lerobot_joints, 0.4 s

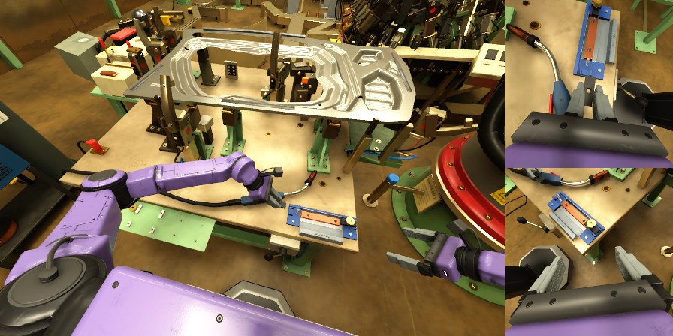R joints 81 111 75 126 102 49 -73, 376 -356 135, 37 53 -76, 82 -57 0, 94. L joints 57 42 100 104 70 61 -54, 453 10 81, 0 -62 -79, -100 0 1, 20. Torso joints 678. Base. Head 14 53. Camera 122 18 705, 58 15 -80, 24 -97 0
{"right_j1.pos": 80.7, "right_j2.pos": 111.0, "right_j3.pos": 75.5, "right_j4.pos": 126.0, "right_j5.pos": 102.4, "right_j6.pos": 48.9, "right_j7.pos": -72.8, "right_grip.pos": 100, "left_j1.pos": 57.5, "left_j2.pos": 41.7, "left_j3.pos": 100.3, "left_j4.pos": 104.0, "left_j5.pos": 69.7, "left_j6.pos": 60.9, "left_j7.pos": -53.5, "left_grip.pos": 21, "t1.pos": 677.7, "forward.pos": 0.0, "left.pos": 0.0, "turn_left.pos": 0.0, "pan.pos": 13.9, "tilt.pos": 53.0}

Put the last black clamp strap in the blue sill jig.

{"right_j1.pos": 80.7, "right_j2.pos": 111.0, "right_j3.pos": 75.4, "right_j4.pos": 126.1, "right_j5.pos": 102.4, "right_j6.pos": 48.8, "right_j7.pos": -72.8, "right_grip.pos": 100, "left_j1.pos": 58.3, "left_j2.pos": 28.0, "left_j3.pos": 98.6, "left_j4.pos": 94.7, "left_j5.pos": 64.5, "left_j6.pos": 60.1, "left_j7.pos": -47.6, "left_grip.pos": 0, "t1.pos": 677.8, "forward.pos": 0.0, "left.pos": 0.1, "turn_left.pos": 0.0, "pan.pos": 13.9, "tilt.pos": 53.0}
